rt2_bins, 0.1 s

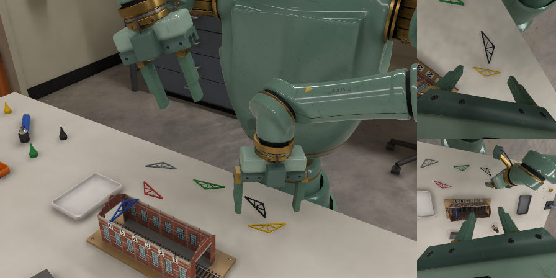R 496 -72 280, -7 33 -94, -18 92 34, 50. L 413 63 47, 0 0 -100, -50 87 0, 100. Camera 984 230 550, -76 -39 -52, -46 89 0

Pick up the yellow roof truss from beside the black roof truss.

0 128 128 128 128 128 128 139 128 129 126 128 128 128 39
